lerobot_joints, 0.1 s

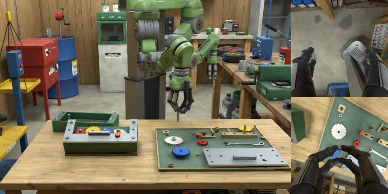R joints 29 10 79 28 111 159 12, 508 -431 1038, 0 1 -100, 35 94 1, 4, tips 19 -10 146, 18 10 146, -18 5 144, -18 -6 144. L joints 92 -55 85 85 66 -155 105, 70 467 944, 0 0 -100, 66 -76 0, 126, tips 18 74 147, 18 -74 147, -18 -74 147, -18 74 147. Torso joints 734. Base. Camera 1279 -1418 1498, -67 68 -31, 71 70 0
{"right_j1.pos": 28.9, "right_j2.pos": 9.7, "right_j3.pos": 78.6, "right_j4.pos": 28.4, "right_j5.pos": 110.9, "right_j6.pos": 158.9, "right_j7.pos": 12.0, "right_grip.pos": 3, "right_thumb_x.pos": 18.7, "right_thumb_y.pos": -10.0, "right_thumb_z.pos": 145.8, "right_index_x.pos": 18.4, "right_index_y.pos": 10.3, "right_index_z.pos": 145.8, "right_middle_x.pos": -18.4, "right_middle_y.pos": 5.4, "right_middle_z.pos": 143.8, "right_ring_x.pos": -18.4, "right_ring_y.pos": -5.7, "right_ring_z.pos": 143.7, "left_j1.pos": 92.2, "left_j2.pos": -54.6, "left_j3.pos": 85.0, "left_j4.pos": 85.0, "left_j5.pos": 66.0, "left_j6.pos": -155.0, "left_j7.pos": 104.8, "left_grip.pos": 100, "left_thumb_x.pos": 18.4, "left_thumb_y.pos": 74.0, "left_thumb_z.pos": 146.6, "left_index_x.pos": 18.4, "left_index_y.pos": -74.1, "left_index_z.pos": 146.5, "left_middle_x.pos": -18.4, "left_middle_y.pos": -74.1, "left_middle_z.pos": 146.5, "left_ring_x.pos": -18.4, "left_ring_y.pos": 74.1, "left_ring_z.pos": 146.5, "t1.pos": 734.3, "forward.pos": 0.0, "left.pos": 0.0, "turn_left.pos": 0.0}

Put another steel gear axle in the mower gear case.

{"right_j1.pos": 35.1, "right_j2.pos": 8.5, "right_j3.pos": 84.3, "right_j4.pos": 23.8, "right_j5.pos": 109.9, "right_j6.pos": 159.5, "right_j7.pos": 5.0, "right_grip.pos": 0, "right_thumb_x.pos": 18.7, "right_thumb_y.pos": 1.9, "right_thumb_z.pos": 140.6, "right_index_x.pos": 18.4, "right_index_y.pos": -6.8, "right_index_z.pos": 137.5, "right_middle_x.pos": -18.4, "right_middle_y.pos": -6.8, "right_middle_z.pos": 137.9, "right_ring_x.pos": -18.4, "right_ring_y.pos": 7.0, "right_ring_z.pos": 137.6, "left_j1.pos": 92.2, "left_j2.pos": -54.6, "left_j3.pos": 85.0, "left_j4.pos": 85.0, "left_j5.pos": 65.9, "left_j6.pos": -155.0, "left_j7.pos": 104.8, "left_grip.pos": 100, "left_thumb_x.pos": 18.4, "left_thumb_y.pos": 74.0, "left_thumb_z.pos": 146.6, "left_index_x.pos": 18.4, "left_index_y.pos": -74.1, "left_index_z.pos": 146.5, "left_middle_x.pos": -18.4, "left_middle_y.pos": -74.1, "left_middle_z.pos": 146.5, "left_ring_x.pos": -18.4, "left_ring_y.pos": 74.1, "left_ring_z.pos": 146.5, "t1.pos": 734.2, "forward.pos": -0.1, "left.pos": 0.0, "turn_left.pos": 0.0}
